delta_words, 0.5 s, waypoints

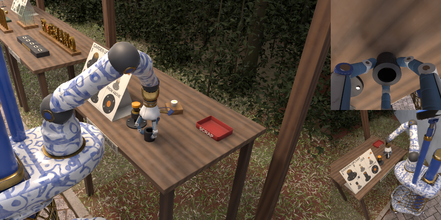R -48 800 1082, -1 100 1, -56 0 -83, 45, tips 0 -28 146, 27 16 146, -27 16 146. Base. Camera 838, 1 53 85, 100 -3 0

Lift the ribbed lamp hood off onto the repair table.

R down 1 tipaway 0 open 18t500488500i510505500m490505500 B500500500
